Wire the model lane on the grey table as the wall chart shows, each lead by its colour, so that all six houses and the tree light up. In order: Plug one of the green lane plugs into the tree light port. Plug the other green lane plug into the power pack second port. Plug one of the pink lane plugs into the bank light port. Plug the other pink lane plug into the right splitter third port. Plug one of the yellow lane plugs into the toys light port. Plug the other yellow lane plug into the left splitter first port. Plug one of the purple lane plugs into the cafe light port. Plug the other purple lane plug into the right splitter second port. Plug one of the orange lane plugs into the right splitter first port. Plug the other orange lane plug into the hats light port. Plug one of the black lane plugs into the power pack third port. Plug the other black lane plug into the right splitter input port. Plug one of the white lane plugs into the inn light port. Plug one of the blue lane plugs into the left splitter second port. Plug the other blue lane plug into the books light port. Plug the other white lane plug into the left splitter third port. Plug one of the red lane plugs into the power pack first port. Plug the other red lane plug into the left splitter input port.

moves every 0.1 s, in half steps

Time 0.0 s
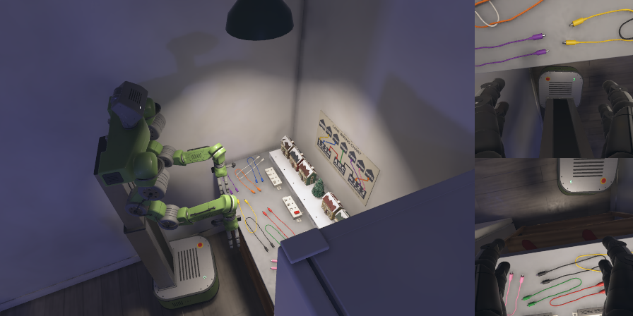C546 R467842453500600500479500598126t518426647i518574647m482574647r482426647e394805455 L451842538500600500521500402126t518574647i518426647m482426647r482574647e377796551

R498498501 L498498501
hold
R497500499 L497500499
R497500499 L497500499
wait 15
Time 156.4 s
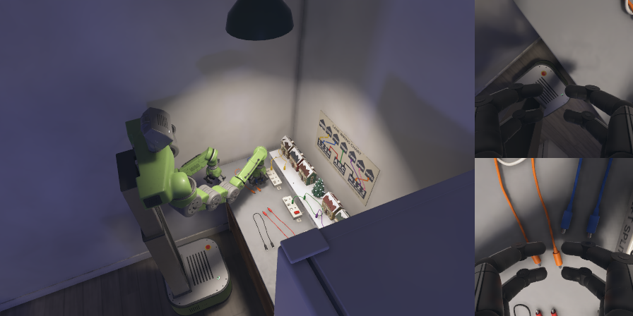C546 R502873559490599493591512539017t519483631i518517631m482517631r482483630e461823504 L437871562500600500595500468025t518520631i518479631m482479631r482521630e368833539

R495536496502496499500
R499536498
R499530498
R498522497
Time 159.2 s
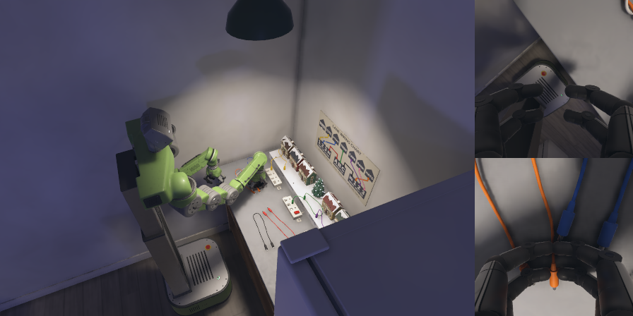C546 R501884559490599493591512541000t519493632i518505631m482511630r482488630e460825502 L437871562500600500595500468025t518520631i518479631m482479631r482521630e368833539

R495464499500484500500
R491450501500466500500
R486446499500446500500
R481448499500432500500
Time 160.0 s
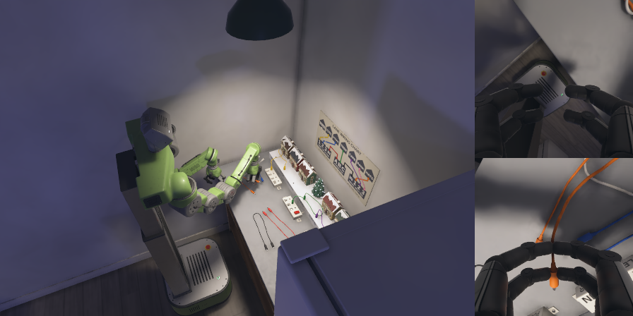C546 R496866559497599489531511594000t519493632i518505631m482510630r482488630e456824504 L437871562500600500595500468025t518520631i518479631m482479631r482521630e368833539

R484468496500412504500r500528478
R485470495501412506500
R489472497501412509500
R490472499499412510500
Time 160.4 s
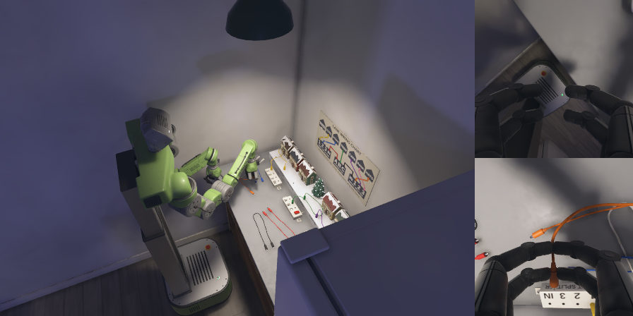C546 R493860559499599489466510594000t519493632i518505631m482510630r482488630e453819503 L437871562500600500595500468025t518520631i518479631m482479631r482521630e368833539

R493472500498412508500
R494474501495414507500
R493474504493414509500
R494474506492414510500
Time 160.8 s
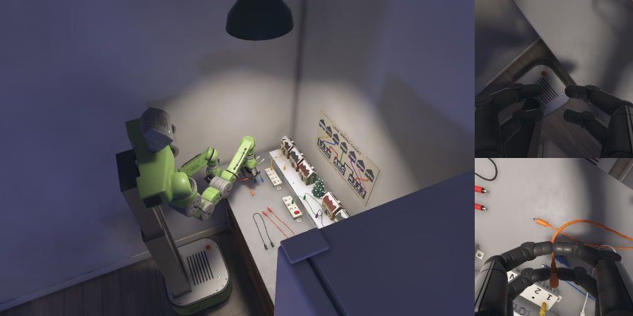C546 R492855559501599486416508554000t519493632i518505631m482510630r482488630e452811504 L437871562500600500595500468025t518520631i518479631m482479631r482521630e368833539

R495474507489414509500
R494474510487414505500
R494472513488414503500
R491470517487412501500
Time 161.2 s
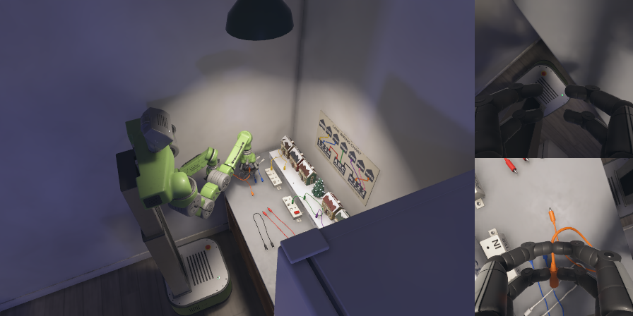C546 R491849562508598480401506492000t519493632i518505631m482510630r482488630e450802508 L437871562500600500595500468025t518520631i518479631m482479631r482521630e368833539

R492466521485414497500t500521481
R490464522484414496500m500472478
R487462526484414493500
R484462528484416489500
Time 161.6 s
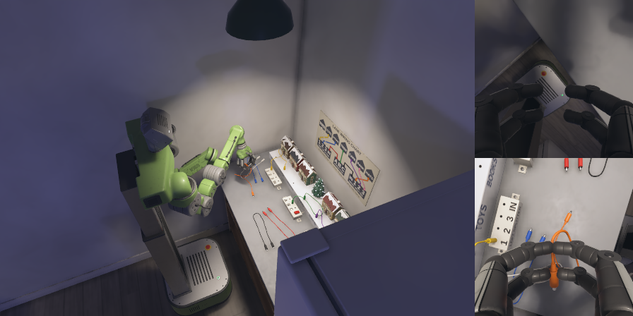C546 R490843566522595478421504439000t519493632i518505631m482510630r482488630e444795511 L437871562500600500595500468025t518520631i518479631m482479631r482521630e368833539

R479456531486416485500e461504497
R474448534488416484500e459512489
R472444535491416480500
R467432538493416476500
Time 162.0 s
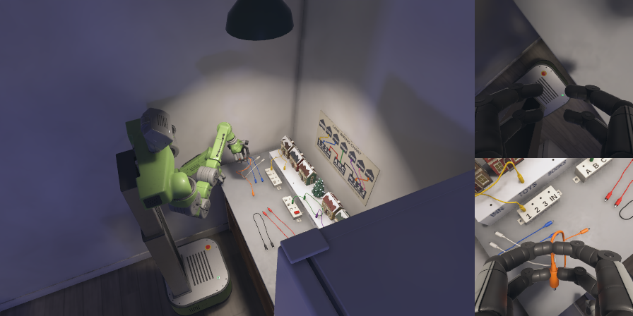C546 R485831575546589492480502402000t519493632i518505631m482510630r482488630e436796508 L437871562500600500595500468025t518520631i518479631m482479631r482521630e368833539

R460420539496418474500
R459402540502424471500
R459390538506430471500
R464380533510442473500e481498483 Le500498500
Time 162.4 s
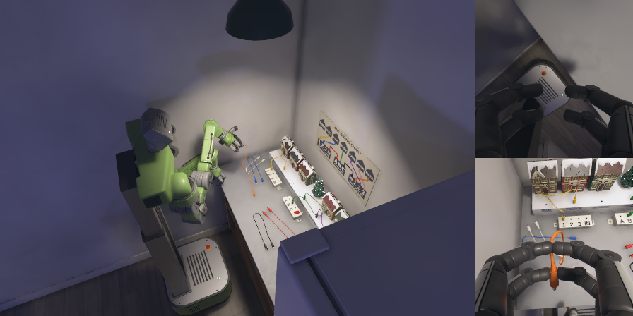C546 R477811585559577523537500407000t519493632i518505631m482510630r482488630e428796502 L437871562500600500595500468025t518520631i518479631m482479631r482521630e368833539

R469376525512454477500e488492495 Le500496500
R474374520512466481500
R480372514513476483500
R484382509511484484500
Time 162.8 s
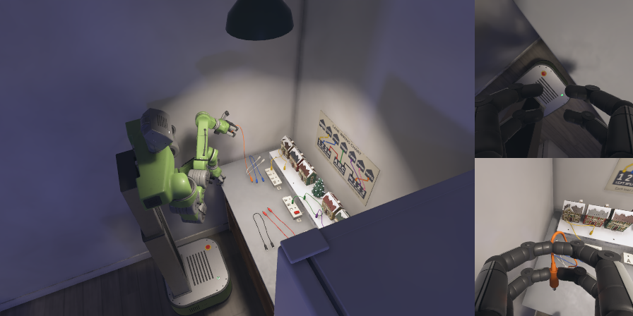C546 R472784591560565546561499421000t519493632i518505631m482510630r482488630e426791503 L437871562500600500595500468025t518520631i518479631m482479631r482521630e368832539

R487392505511492487500
R491418501508496490500
R495446499506498494500
R496474498
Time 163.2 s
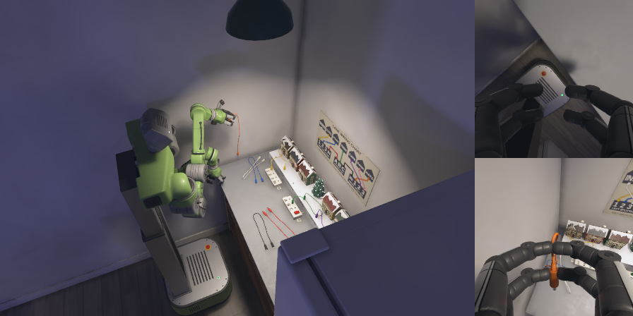C546 R470766592563558552564499423000t519493632i518505631m482510630r482488630e425783505 L437871562500600500595500468025t518520631i518479631m482479631r482521630e368832539

R498490497
hold
hold
hold
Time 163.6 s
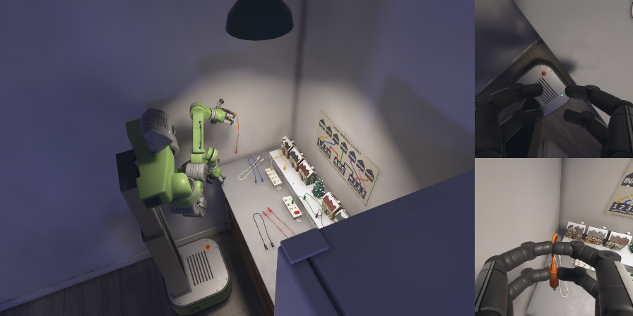C546 R470765592563557552564499423000t519493632i518505631m482510630r482488630e425783505 L437871562500600500595500468025t518520631i518479631m482479631r482521630e368832539

hold
hold
hold
hold
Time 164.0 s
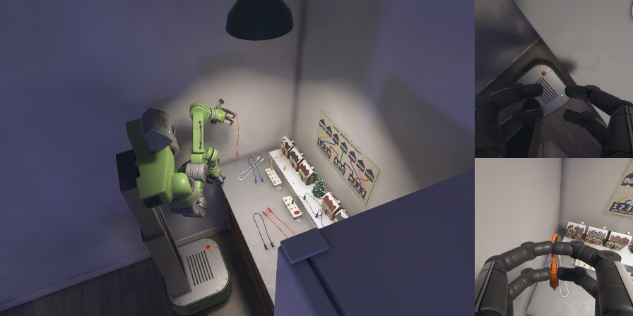C546 R470765592563557552564499423000t519493632i518505631m482510630r482488630e425783505 L437871562500600500595500468025t518520631i518479631m482479631r482521630e368832539

hold
hold
hold
hold
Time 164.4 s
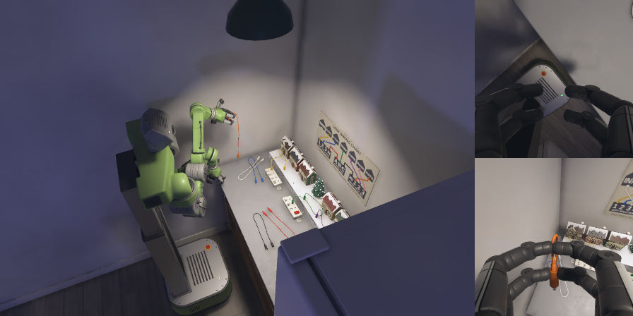C546 R470765592563557552564499423000t519493632i518505631m482510630r482488630e425783505 L437871562500600500595500468025t518520631i518479631m482479631r482521630e368832539

hold
hold
hold
hold
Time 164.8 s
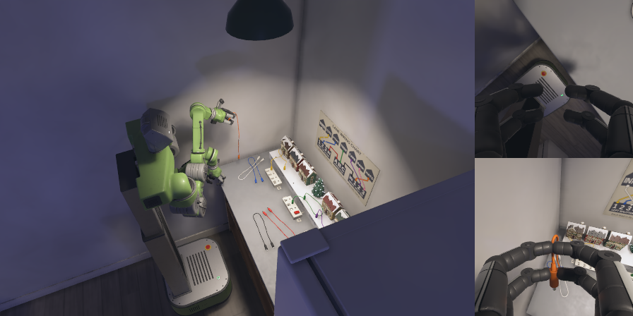C546 R470765592563557552564499423000t519493632i518505631m482510630r482488630e425783505 L437871562500600500595500468025t518520631i518479631m482479631r482521630e368832539

hold
hold
hold
hold
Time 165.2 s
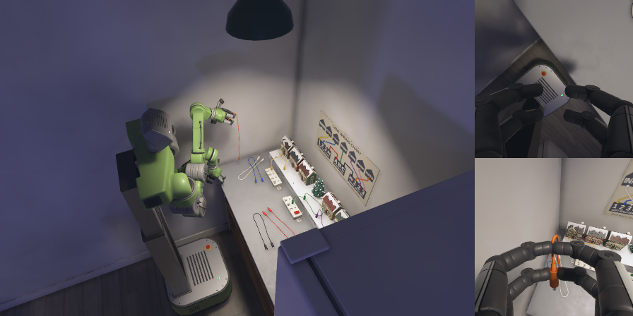C546 R470765592563557552564499423000t519493632i518505631m482510630r482488630e425783505 L437871562500600500595500468025t518520631i518479631m482479631r482521630e368832539

hold
hold
hold
hold
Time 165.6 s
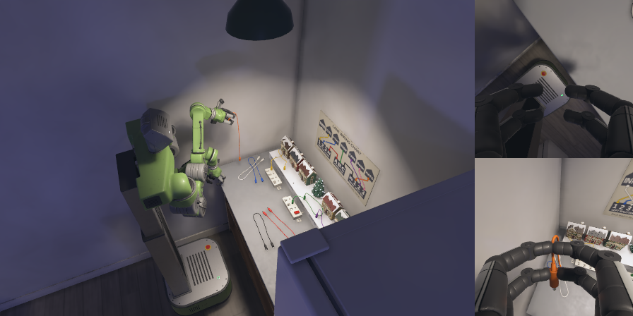C546 R470765592563557552564499423000t519493632i518505631m482510630r482488630e425783505 L437871562500600500595500468025t518520631i518479631m482479631r482521630e368832539

hold
hold
hold
hold
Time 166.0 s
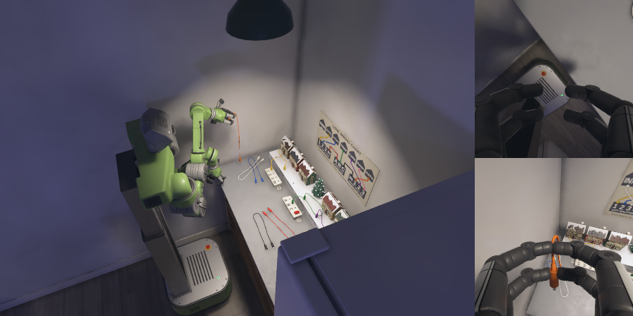C546 R470765592563557552564499423000t519493632i518505631m482510630r482488630e425783505 L437871562500600500595500468025t518520631i518479631m482479631r482521630e368832539

hold
hold
hold
hold
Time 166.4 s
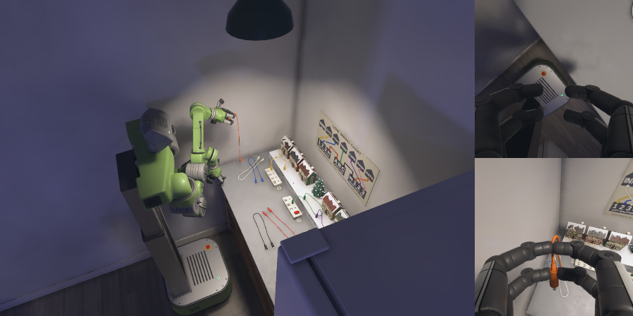C546 R470765592563557552564499423000t519493632i518505631m482510630r482488630e425783505 L437871562500600500595500468025t518520631i518479631m482479631r482521630e368832539

hold
hold
hold
hold
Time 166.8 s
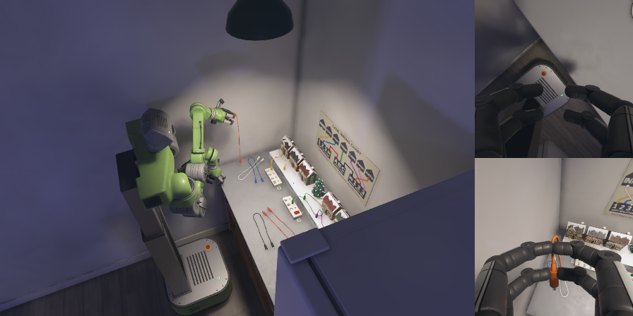C546 R470765592563557552564499423000t519493632i518505631m482510630r482488630e425783505 L437871562500600500595500468025t518520631i518479631m482479631r482521630e368832539

hold
hold
hold
hold
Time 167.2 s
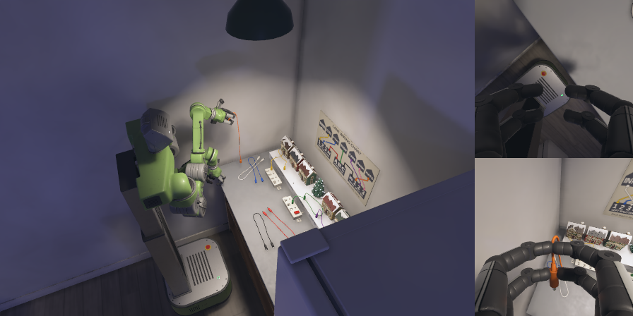C546 R470765592563557552564499423000t519493632i518505631m482510630r482488630e425783505 L437871562500600500595500468025t518520631i518479631m482479631r482521630e368832539

hold
hold
hold
hold
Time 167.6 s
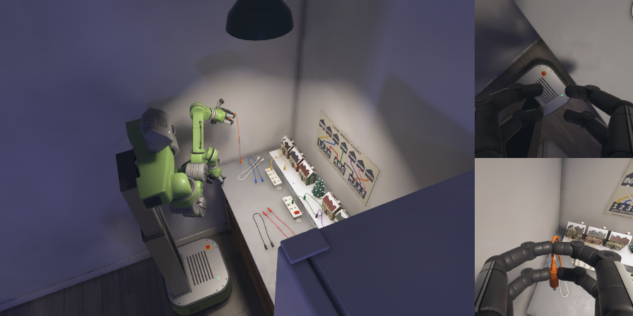C546 R470765592563557552564499423000t519493632i518505631m482510630r482488630e425783505 L437871562500600500595500468025t518520631i518479631m482479631r482521630e368832539

hold
hold
hold
hold
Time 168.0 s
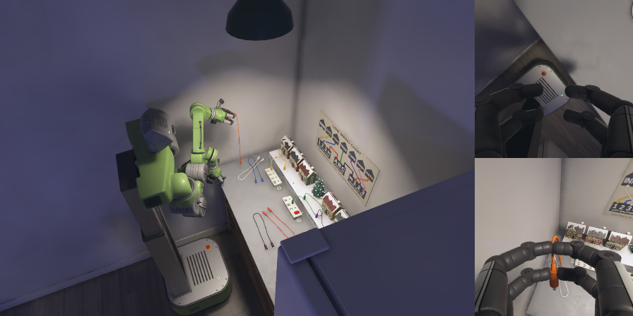C546 R470765592563557552564499423000t519493632i518505631m482510630r482488630e425783505 L437871562500600500595500468025t518520631i518479631m482479631r482521630e368832539

hold
hold
hold
hold
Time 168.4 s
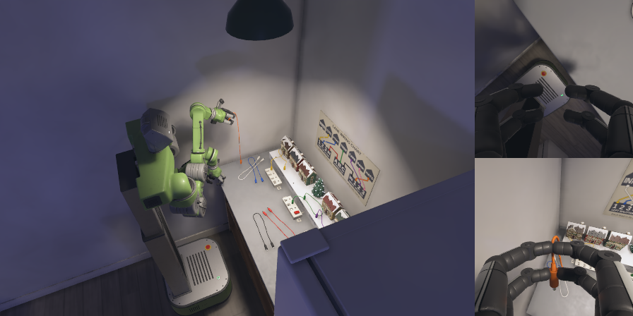C546 R470765592563557552564499423000t519493632i518505631m482510630r482488630e425783505 L437871562500600500595500468025t518520631i518479631m482479631r482521630e368832539

hold
hold
R502498487
R507498477
